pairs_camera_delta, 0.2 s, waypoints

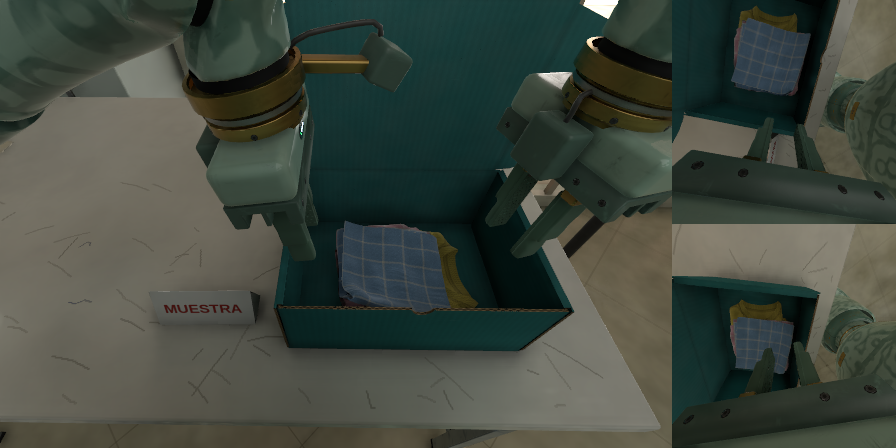R 166 4 293, -11 66 74, 31 73 -61, 28. L -30 7 293, 16 64 75, -2 76 -65, 30. Base. Head 0 50. Camera 416, 0 -64 -77

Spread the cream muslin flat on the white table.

R: position x=+17 y=-12 z=-5 rotation rx=+0.5 ry=-2.8 rz=-4.9 | L: position x=-26 y=-11 z=-4 rotation rx=+0.0 ry=-0.8 rz=+0.6 | base forward=+0 left=+0 turn_left=+0.0 | head pan=+0.0 tilt=-0.2
